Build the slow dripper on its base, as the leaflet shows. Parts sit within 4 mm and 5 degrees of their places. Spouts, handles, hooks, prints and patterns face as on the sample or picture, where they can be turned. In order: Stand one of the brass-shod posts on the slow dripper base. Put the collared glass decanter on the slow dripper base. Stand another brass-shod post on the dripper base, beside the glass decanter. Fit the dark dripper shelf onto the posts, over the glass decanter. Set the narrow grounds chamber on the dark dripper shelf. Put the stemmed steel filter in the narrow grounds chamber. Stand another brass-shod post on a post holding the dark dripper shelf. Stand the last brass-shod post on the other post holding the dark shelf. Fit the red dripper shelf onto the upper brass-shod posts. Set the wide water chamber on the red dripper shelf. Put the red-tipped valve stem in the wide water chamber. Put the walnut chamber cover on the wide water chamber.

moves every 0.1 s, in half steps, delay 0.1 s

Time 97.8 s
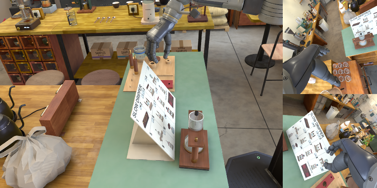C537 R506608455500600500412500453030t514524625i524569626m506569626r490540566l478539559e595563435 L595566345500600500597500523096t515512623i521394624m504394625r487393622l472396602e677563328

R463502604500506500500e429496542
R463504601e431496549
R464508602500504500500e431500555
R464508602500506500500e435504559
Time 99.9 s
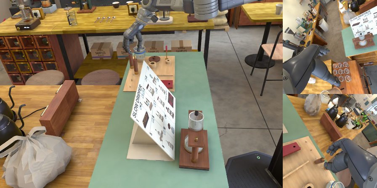C537 R480635523501600500407501463030t514524625i524569626m506569626r490540566l478539559e557574485 L595566345500600500597500523096t515512623i521394624m504394625r487393622l472396602e677563328

hold
R501498499
hold
R503498500
hold
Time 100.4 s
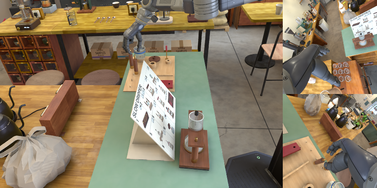C537 R480635523501600500407501463030t514524625i524569626m506569626r490540566l478539559e557574484 L595566345500600500597500523096t515512623i521394624m504394625r487393622l472396602e677563328

hold
R501514501500500503500
R503530503
R503546503
R503556503t501507500i500495500m500495500
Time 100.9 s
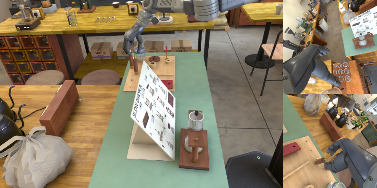C537 R480639523500600500407500463030t514524625i524569626m506569626r490540566l478539559e558577485 L595566345500600500597500523096t515512623i521394624m504394625r487393622l472396602e677563328

R501550501i500494500
R501536501t500507500i500494500m500494500
R504518502t500506500i500493500m500494500
R504506502t500506500i500494500m500494500
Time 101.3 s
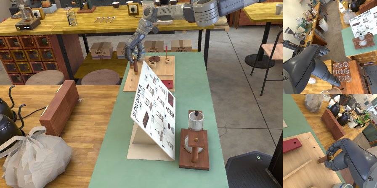C537 R479648523500600500407500463018t515531625i524564626m506564626r490540566l478539559e558581486 L595566345500600500597500523096t515512623i521394624m504394625r487393622l472396602e677563328

Rt500502499i500498499m500499499
Rt501510497i499496498m500496498r500500499l501500499
R501502501500502500500t502517494i498493497m499493496r500500497l501500497
Rt502521493i498490497m499491496
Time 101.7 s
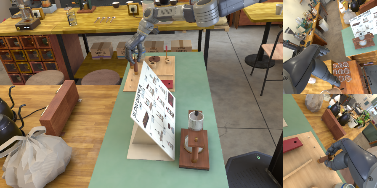C537 R480649523499600500407499463014t515532625i524561626m507562626r490540566l479539559e558582486 L595566345500600500597500523096t515512623i521394624m504394625r487393622l472396602e677563328

Rt502519493r500500497l501500497
Rr500500497
Rr500500497l500500498
Rr500500497l500500498
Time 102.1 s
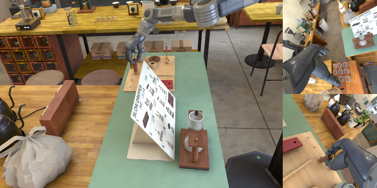C537 R480649523499600500407499464012t515534624i524561626m506562625r490540561l479539555e558582486 L595566345500600500597500523096t515512623i521394624m504394625r487393622l472396602e677563328

hold
Rr500501497l500501498
hold
hold
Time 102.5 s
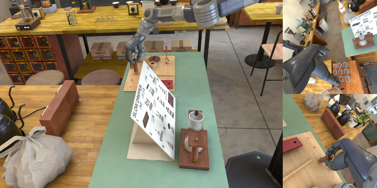C537 R480649523499600500407499464012t515534624i524561626m506562625r490540557l479540552e558582486 L595566345500600500597500523096t515512623i521394624m504394625r487393622l472396602e677563328

Rr500501499l500501499
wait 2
R503486503t501518494r499501499l500501499e497486500
R501466501
R503438497
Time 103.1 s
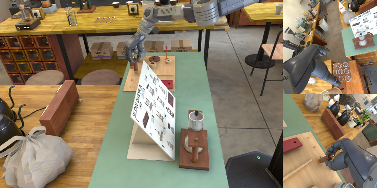C537 R479646523499600500407499464012t515534624i524561626m506562625r490542556l478542551e558579485 L594566345500600500597500523096t515512623i521394624m504394625r487393622l472396602e677563328

R509418489500498500500
R519408471e506456456
R528408454500498500500e514452440
R539418436500496500500e525460427
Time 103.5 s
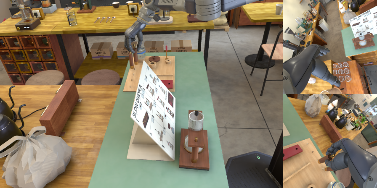C537 R483628517499600500407499463012t515534624i524561626m506562625r490542556l478542551e559571476 L595566345500600500597500523096t515512623i521394624m504394625r487393622l472396602e678563328

R545432425500494500500e533466422
R548448416e542474419
R552456412499494499500e549480421
R555466410e555486424
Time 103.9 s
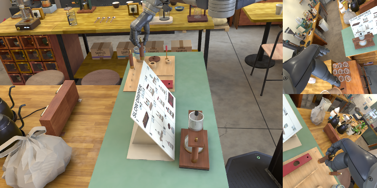C537 R493615499499600500409499459012t515534624i524561626m506562625r490542556l478542551e568564458 L595566345500600500597500523096t515512623i521394624m504394625r487393622l472396602e677563328

R554472408501494499500e563490427
R552476407501494499500e567488431
R552478407499494499500
R549478407499494499500
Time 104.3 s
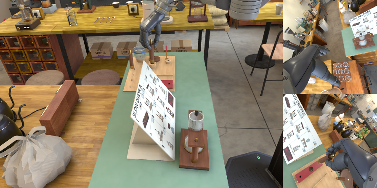C537 R504610478499600500410499455012t515534624i524561626m506562625r490542556l478542551e584562443 L595566345500600500597500523096t515512623i521394624m504394625r487393622l472396602e678563328

R545480405500494500500e576494450
R544480404500496500500e579492456
R541478404499496499500e573498464
R537476402499494499500e569498471
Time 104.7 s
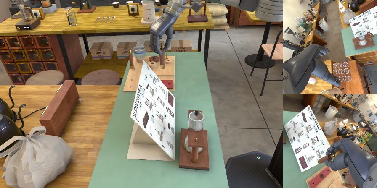C537 R514606456499600500412499452012t515534624i524561626m506562625r490542556l478542551e601561433 L595566345500600500597500523096t515512623i521394624m504394625r487393622l472396602e677563328

R534478399500494500500e564494478
R533480398500494500500e564500481
R530478398500494500500e556502486
R526478399500494500500e541500491
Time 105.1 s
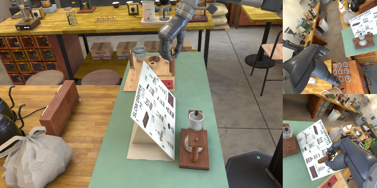C537 R521601433499600500414500448012t515534624i524561626m506562625r490542556l478542551e614561428 L595566345500600500597500523096t515512623i521394624m504394625r487393622l472396602e677562328

R521478397497494500500e536498494
R520478396497494500500e524498496
R520480396500494500500e517500498
R517484396e510498499
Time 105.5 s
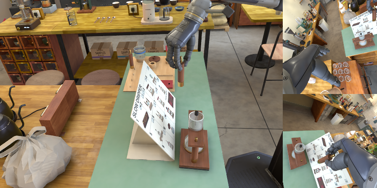C537 R524597413500600500416500445012t515534624i524561626m506562625r490542556l478542551e620561428 L595566345500600500597500523096t515512623i521394624m504394625r487393622l472396602e677563328

R516490394499496501500
R519500394499494501500
R517510399500494500500i498490496r500501500
R514528413499496499500e483516502
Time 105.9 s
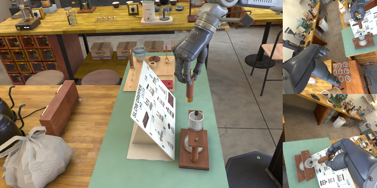C537 R528597386499600501419500441012t515534624i524560625m506562625r490542556l478542551e620563427 L595566345500600500597500523096t515512623i521394624m504394625r487393622l472396602e677563328

R511544427497496500500e483516502
R509562451
R506568472
R503554492
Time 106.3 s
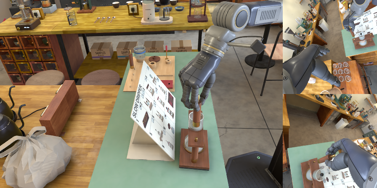C537 R530610373500600500420500440012t514534624i524560625m506562625r490543556l478542551e617569428 L595566345500600500597500523096t515512623i521394624m504394625r487393622l472396602e677562328

R503534500
R501516504
R501508504
hold
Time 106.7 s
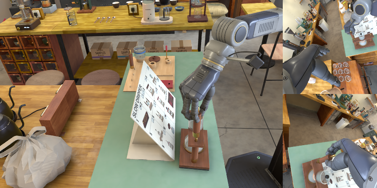C537 R530615373500600500420499440012t514534624i524560625m506562625r490543556l478542551e617571428 L595566345500600500597500523096t515512623i521394624m504394625r487393622l472396602e677562328

hold
hold
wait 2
R503496506
hold
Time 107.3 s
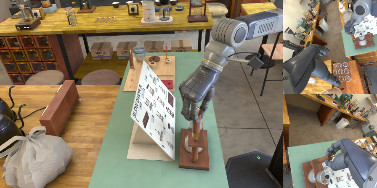C537 R530615373499600500420499440012t514534624i524560625m506562625r490543556l478542551e617572428 L595566345500600500597500523096t515512623i521394624m504394625r487393622l472396602e677562328

R504496504
hold
hold
R503500503
R506504503
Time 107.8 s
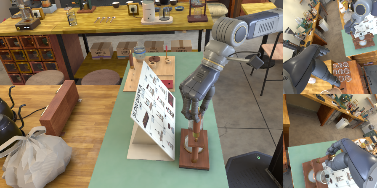C537 R530615373499600500420499440012t514534624i524560625m506562625r490543556l478542551e618572428 L595566345500600500597500523096t515512623i521394624m504394625r487393622l472396602e677562328

R506508503
R503512503t503518494
R500514503
R500512503
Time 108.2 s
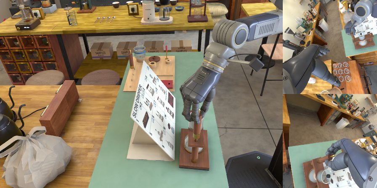C537 R530617373500600500420499440012t515534624i524560625m506562625r490543556l478542551e618573428 L595566345500600500597500523096t515512623i521394624m504394625r487393622l472396602e677562328

R501510504
R503508506
R503508503
R503506503
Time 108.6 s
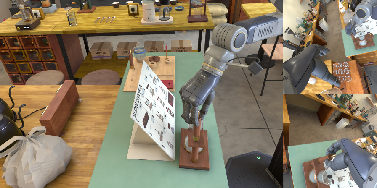C537 R530619373499600499420499440012t515534624i524560625m506562625r490543556l478542551e618574428 L595566345500600500597500523096t515512623i521394624m504394625r487393622l472396602e677562328

hold
hold
R501512504t503522492i497488496m500490496
R501518504t504530487i497484494m500486494e499504501
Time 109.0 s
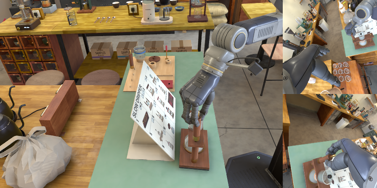C537 R530619373499600499420499440012t515534624i524560625m506562625r490543556l478542551e618574428 L595566345500600500597500523096t515512623i521394624m504394625r487393622l472396602e677563328

R503522503t504531486m500485493e499504501
R503524503i497483493
R503524506
R503522506
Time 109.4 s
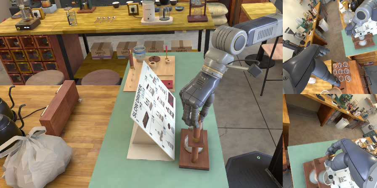C537 R530621373499600499420498440011t515534624i524560625m507562625r490543556l478542551e618575428 L595566345500600500597500523096t515512623i521394624m504394625r487393622l472396602e677562328

hold
R504516504
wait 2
R503512503
R503508503t503524490i498487495m499488495
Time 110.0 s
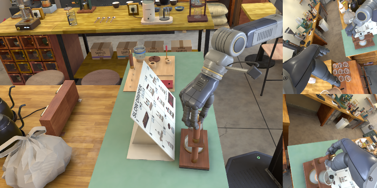C537 R530622373499600499420498440011t515534624i524560625m507562625r490543556l478542551e618575429 L595566345500600500597500523096t515512623i521394624m504394625r487393622l472396602e677562328

R501504504t501508498i499496499m499496499
R501500504t500499500i500501500m500501500
Rt500498500i500502500m500502500
Rt500498500i500503500m501503500
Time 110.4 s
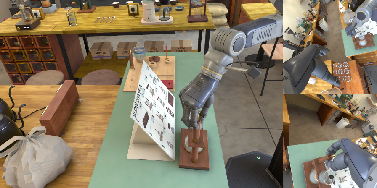C537 R530622373499600500420499440015t515532624i524561625m507563625r490543556l478542551e618575429 L595566345500600500597500523096t515512623i521394624m504394625r487393622l472396602e677562328

R504500504t500497500i500504500m501504500
Rt500492500i499508500m500508500r500500503l500498503
Rt500493500i500506500m499505500r500499504l500499503
Ri500503500m499502500r500498507l501498506
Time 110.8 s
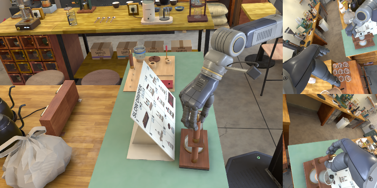C537 R530622373500600500420499440027t515526624i524568625m507570625r490542558l478541552e618575428 L595566345500600500597500523096t515512623i521394624m504394625r487393622l472396602e677562328

R501496504l501500504
R501482504r500501503l500500503
R501466504r500500502l500500502
R498450516r500500502
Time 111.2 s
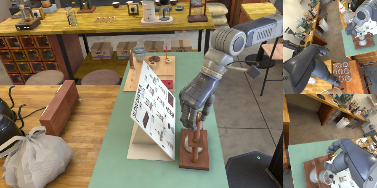C537 R530619373500600500420499440031t514523624i524569625m507570625r490541564l478540557e618573428 L595566345500600500597500523096t515512623i521394624m504394625r487393622l472396602e677562328

R493440531500504500500
R484440556500508500500r500499501l501500501e503468497
R475448579500510500500e501472499
R470462594500512500500l500499501e500480500
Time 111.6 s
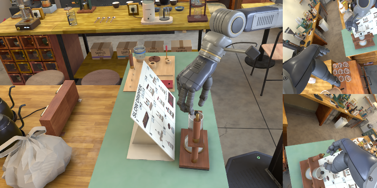C537 R527608382499600500418499443031t514523624i524569625m507570625r490540566l479540559e619567428 L595566345500600500597500523096t515512623i521394624m504394625r487393622l472396602e677562328

R467476602500514500500e492484500
R466486607501514499500
R466492607501514499500
R466496607500514500500l501500500
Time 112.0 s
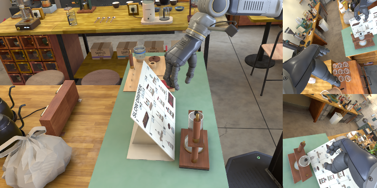C537 R520603401500600500413500451031t514523624i524569625m507570625r490540566l478539560e617565428 L595566345500600500597500523096t515512623i521394624m504394625r487393622l472396602e677563328

R467500608500514500500e472494505
R467504608500514500500e467492506
R466506607500514500500e462496509
R466508607500516500500e456500511
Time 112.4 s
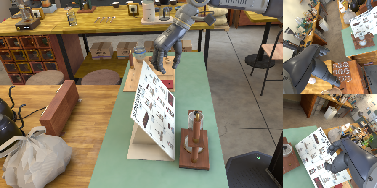C537 R512604427500600500408500462031t514523624i524569625m507570625r490540566l479539560e609564430 L595566345500600500597500523096t515512623i521394624m504394625r487393622l472396602e677563328

R466510607500516500500e453506517
R466512607501514501500e447504520
R466512607501514501500e446500524
R467514605500514500500
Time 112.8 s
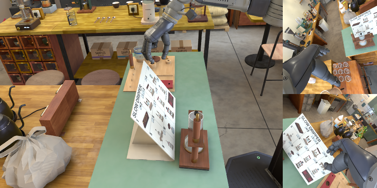C537 R504606449499600500404499472031t514523624i524569625m507570625r490540566l479539560e598564434 L595566345500600500597500523096t515512623i521394624m504394625r487393622l472396602e677563328

R467514605500514500500
R467516605500514500500e440504535
R467516605500514500500e442500541
R467516605500514500500e441506545
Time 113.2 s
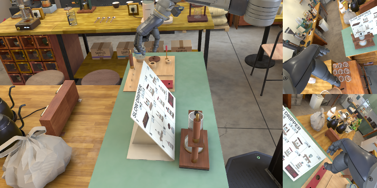C537 R496610472500600500401500483031t514523624i524569625m507570625r490540566l479539560e585565442 L595566345500600500597500523096t515512623i521394624m504394625r487393622l472396602e677563328

R467518605500514500500e441506551
R467522605500514500500e442508555
R467520605501514501500e446510559
R469520604501514501500e450512561
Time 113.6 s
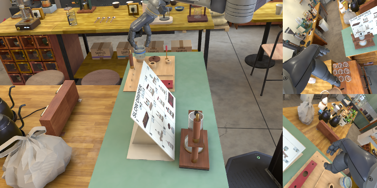C537 R488614495500600500400500493031t514523624i524569625m507570625r490540566l479539560e572567454 L595566345500600500597500523096t515512623i521394624m504394625r487393622l472396602e677563328

R469522604500514500500e453512567
R469528604500514500500e454518574
R467526602499514501500e460514577
R467536600499514501500e464518581
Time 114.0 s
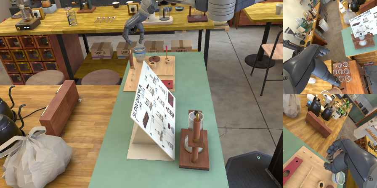C537 R481619517501600500400501504031t514523624i524569625m507570625r490540566l479539560e562569469 L595566345500600500597500523096t515512623i521394624m504394625r487393622l472396602e678563328

R470540597501514501500e469520581
R475544584501512501500
R481546565501510501500
R490540537
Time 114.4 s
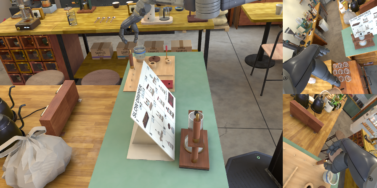C537 R474629536501600500401501513031t514523624i524569625m507570625r490540566l479539560e557574486 L595566345500600500597500523096t515512623i521394624m504394625r487393622l472396602e678563328

R498528513
R501516501
R503508500
hold
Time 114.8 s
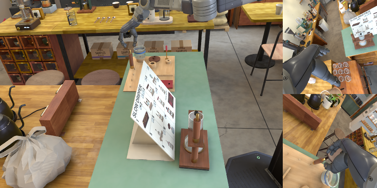C537 R473634539500600501401500515031t514523624i524569625m507570625r490540566l479539560e557577488 L595566345500600500597500523096t515512623i521394624m504394625r487393622l472396602e678563328

R501500501
hold
hold
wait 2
R504498499
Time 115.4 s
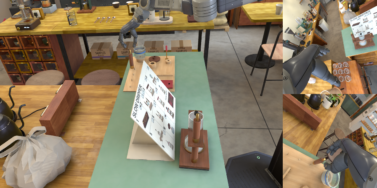C537 R473635540500600501401500515031t514523624i524569625m507570625r490540566l479539560e557577488 L595566345500600500597500523096t515512623i521394624m504394625r487393622l472396602e678563328

R503500497
hold
hold
hold
R503512503497500500500
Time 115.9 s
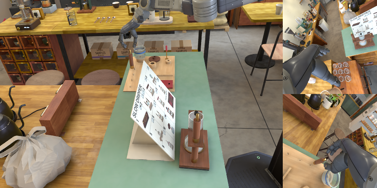C537 R473635539500600501401500515031t514523624i524569625m507570625r490540566l479539560e557577487 L595566345500600500597500523096t515512623i521394624m504394625r487393622l472396602e678563328

R503530503
R504546504
R503556503t501504500i500496500m500496500e504520510
R501550501499502501500t501505500i500495500m500495500
